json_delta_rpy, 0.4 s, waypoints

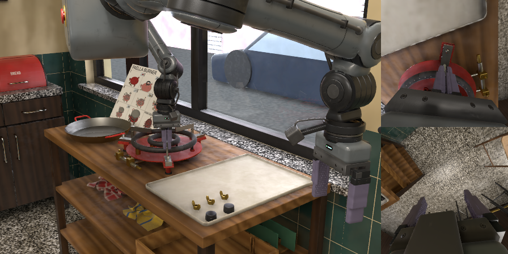R 336 -519 1117, 0 0 -100, 0 -100 0, 94. L 236 333 947, 0 0 -100, -99 16 0, 6. Base. Camera -124 -1126 1484, 28 91 -30, 95 -30 -1

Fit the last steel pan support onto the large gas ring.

{"right": {"position": {"x": 0.2, "y": 0.3, "z": 0.4}}, "left": {"position": {"x": 0.0, "y": -0.2, "z": 0.0}, "grip": 0.32}}
